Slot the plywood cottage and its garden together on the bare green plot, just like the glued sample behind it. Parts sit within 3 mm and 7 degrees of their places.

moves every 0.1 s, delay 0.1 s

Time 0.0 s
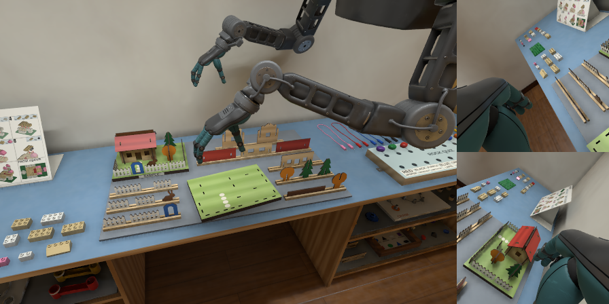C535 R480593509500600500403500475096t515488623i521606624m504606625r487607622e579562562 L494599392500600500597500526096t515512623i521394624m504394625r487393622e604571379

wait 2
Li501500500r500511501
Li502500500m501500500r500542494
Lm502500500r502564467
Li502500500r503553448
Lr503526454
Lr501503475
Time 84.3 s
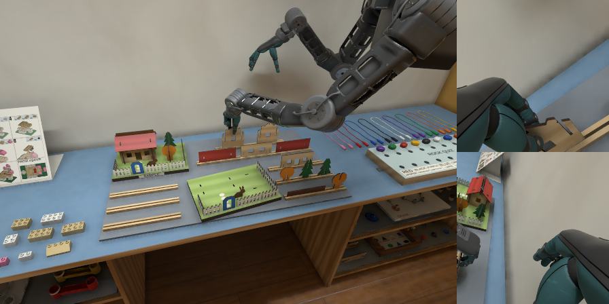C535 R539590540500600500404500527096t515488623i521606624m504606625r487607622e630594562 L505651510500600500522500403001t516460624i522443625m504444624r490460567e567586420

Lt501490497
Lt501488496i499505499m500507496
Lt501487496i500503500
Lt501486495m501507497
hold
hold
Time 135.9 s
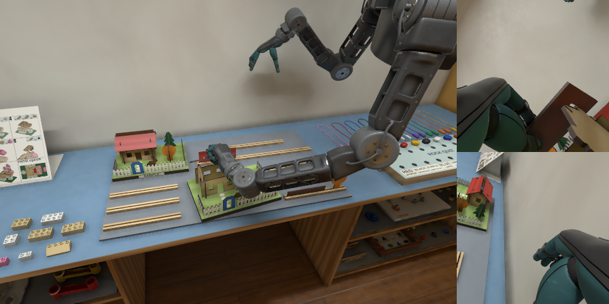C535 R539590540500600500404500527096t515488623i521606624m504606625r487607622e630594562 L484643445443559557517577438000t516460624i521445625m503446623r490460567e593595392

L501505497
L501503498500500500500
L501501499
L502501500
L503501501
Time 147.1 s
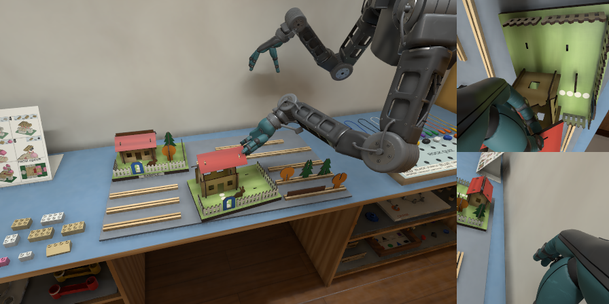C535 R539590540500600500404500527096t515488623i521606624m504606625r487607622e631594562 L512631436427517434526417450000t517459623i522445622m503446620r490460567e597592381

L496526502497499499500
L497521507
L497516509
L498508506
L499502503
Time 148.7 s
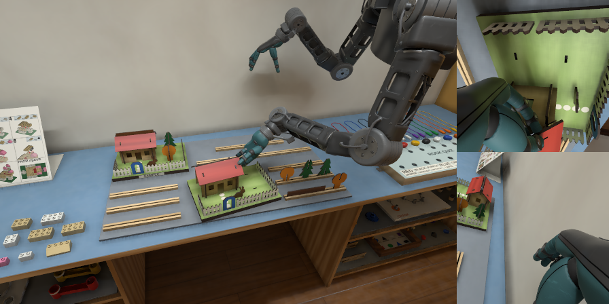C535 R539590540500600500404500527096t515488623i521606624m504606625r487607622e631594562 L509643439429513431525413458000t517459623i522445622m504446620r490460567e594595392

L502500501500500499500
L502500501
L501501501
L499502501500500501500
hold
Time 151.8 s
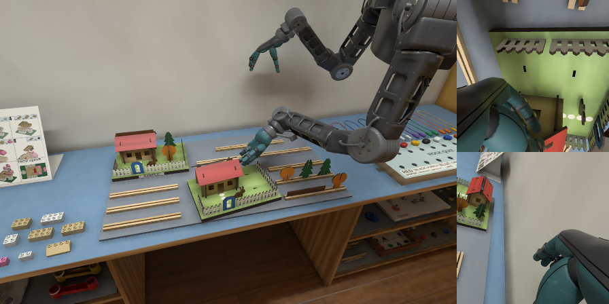C535 R539590540500600500404500527096t515488623i521606624m504606625r487607622e631594562 L514645446432513428527413459005t517463623i522442622m503445620r490460567e596597397

L527499501513496492500i502496503m502493504
L526499496515495491500t499504501i501497501m502495502
L525499494516495491500m501497501
L524499493516495491500
L524500492515495491500i500499500m501499500
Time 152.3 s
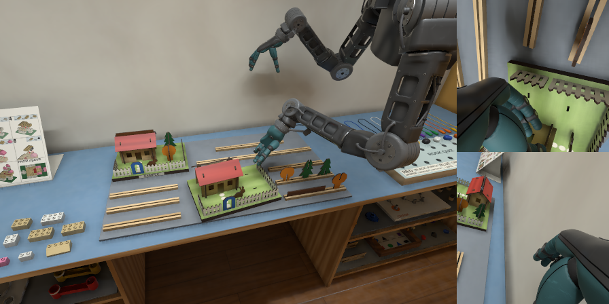C535 R539590540500600500404500527096t515488623i521606624m504606625r487607622e631594562 L529646445441541430519423439018t515470624i523437625m506437625r490460567e605597391

L523500491515495491500
L523500491515495491500
L522501490516495491500
L522501491516495491500
L522501489515495490500
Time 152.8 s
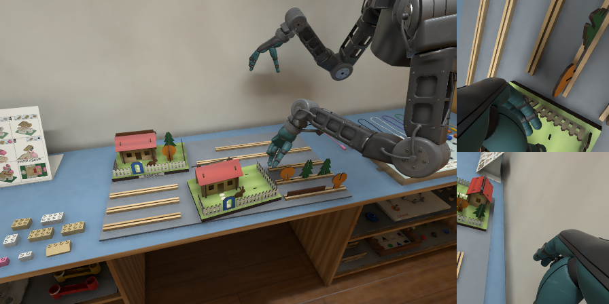C535 R539590540500600500404500527096t515488623i521606624m504606625r487607622e631594562 L542647441456568442514441420019t515470625i523436625m507436625r490460567e616594380

L522501489515495490500
L521502489516495491500
L521503489516494491500
L522504489516495491500
L522506489516495491500t500501500
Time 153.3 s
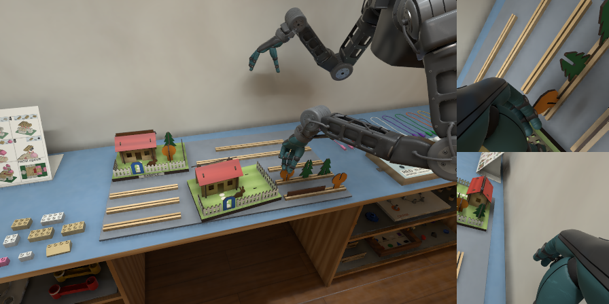C535 R539590540500600500404500527096t515488623i521606624m504606625r487607622e631594562 L554649436474589462514465408019t515470625i523436625m507436625r490460567e626586368

L522507489515495490500
L521509489515495490500
L521512489516495491500
L521516489515495491500e507481483
L517523491513496493500e502489490
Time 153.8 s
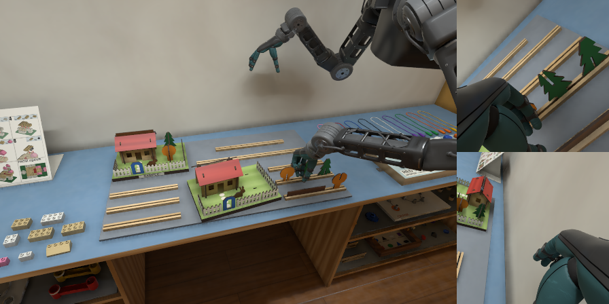C535 R539590540500600500404500527096t515488623i521606624m504606625r487607622e631594562 L567654432492599488519490402020t515471625i523436625m507436625r490460567e632574356

L512528494510497495500
L507526496505498497500
L503520499
L500511501
hold
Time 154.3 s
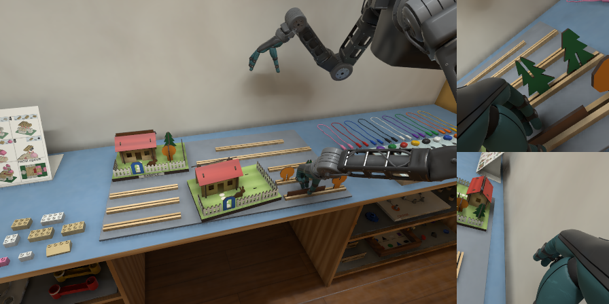C535 R539590540500600500404500527096t515488623i521606624m504606625r487607622e630594562 L572666430499600500522500403020t515471625i523436625m507436625r490460567e632572354

hold
hold
Lt500493500i498503500m498504500
hold
Lt500492500i499503500m498504500
Lt501490499i500503500m499505499
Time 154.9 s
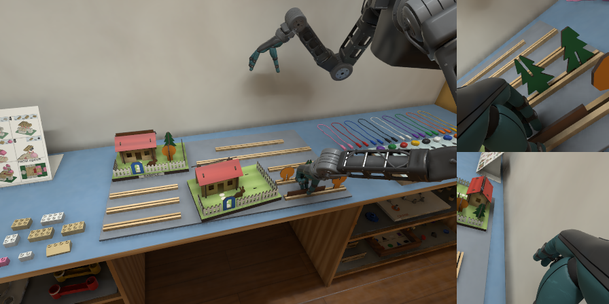C535 R539590540500600500404500527096t515488623i521606624m504606625r487607622e630594562 L571666430499600500522500403013t515467625i522438625m505439625r490460567e631573354

Li500503500m499505499
Li499503500m500505499
Lt501496498i499504499m500506498
Lt500496498i499505499m500506497
Li500505499m500507497
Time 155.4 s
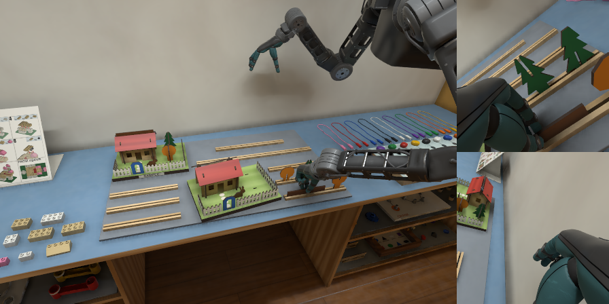C535 R539590540500600500404500527096t515488623i521606624m504606625r487607622e630594562 L571666430499600500522500403001t516460624i521443625m504444624r490460567e631573354

Lt500492497i500505499m501507496
Lt500489496i500505498
Lt500486495i500506498m501507496
L500499500
L500492500
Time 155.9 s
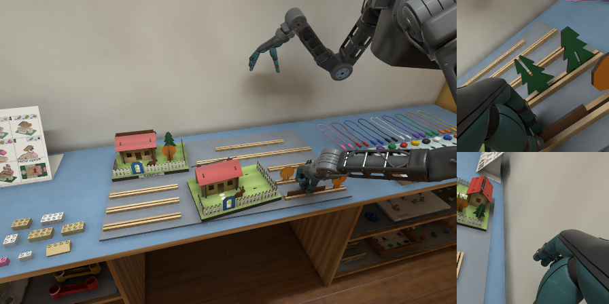C535 R539590540500600500404500527096t515488623i521606624m504606625r487607622e630594562 L571666430499600500522500403000t516460624i521445624m505446623r490460567e631573354

L500483500
L497472500
L492465502e500490492
L480461503t499494498i499507497m499505498e493494494
L470462504500499499500t499492498i498507497m499505499e483500496
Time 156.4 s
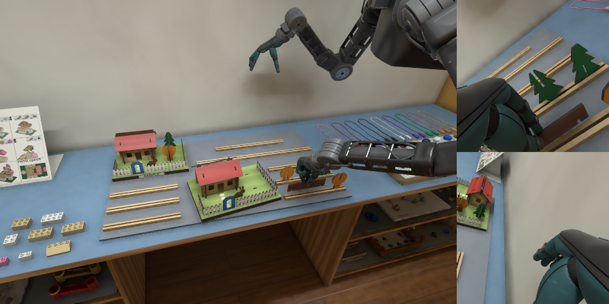C535 R539590540500600500404500527096t515488623i521606624m504606625r487607622e631594562 L569654430498600499522500403000t516460624i522445625m505446623r490460567e631568350

L461467505t499489497e474506499
L456472505t499486495i499507497m501505498e469510502
L452477506t500484494m501507496e466513506
L451481506500499499500t500483493
L450485506
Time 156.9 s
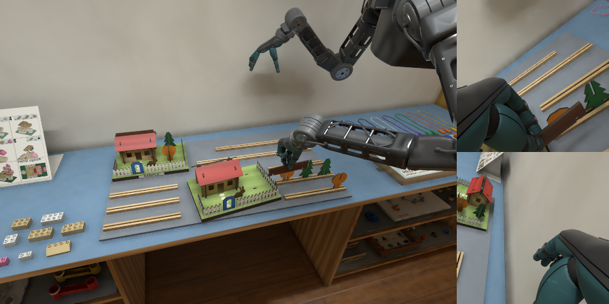C535 R539590540500600500404500527096t515488623i521606624m504606625r487607622e631594562 L549639432499600499523500403000t515460624i520445624m504447624r490460567e618572351

L450487506501499500500
L449488506
L449489506500499500500
L448490506
L449491507500499500500
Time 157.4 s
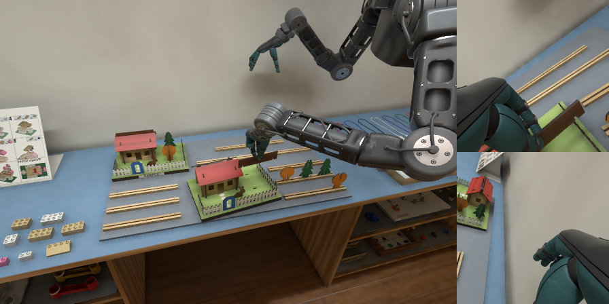C535 R539590540500600501404500527096t515488623i521606624m504606625r487607622e630594562 L522632435500600500525500403000t515460624i520445625m503447623r490460567e597578359

L449493507500499500500
L449495506500499500500
L453499505500499500500
L460504505500499500500
L475509503
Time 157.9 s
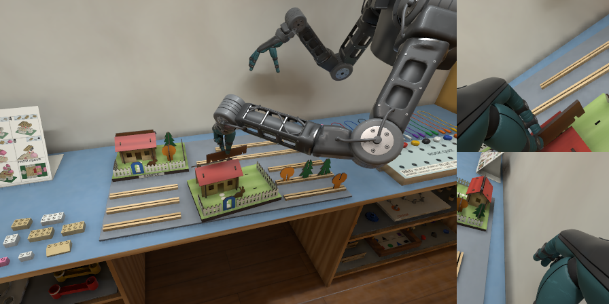C535 R539590540500600501404500527096t515488623i521606624m504606625r487607622e630594562 L495629438501600500527500404000t515459624i520445625m503447623r490460567e577580372

L488511501
L497508500
hold
L500500500
hold
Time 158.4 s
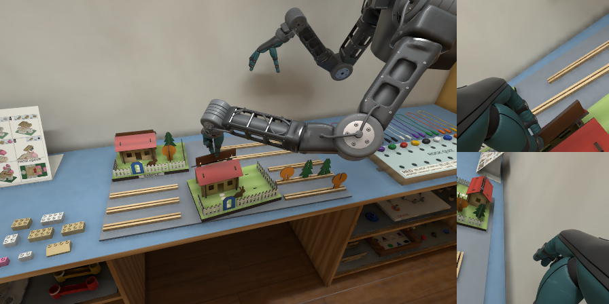C535 R539590540500600500404500527096t515488623i521606624m504606625r487607622e630594562 L488632439501600500527500404000t515459624i520445625m503447623r490460567e572580378

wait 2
L500501500499501500500
L500501500498503500500
L500501500498503499500
L500502500498503499500
L500504500
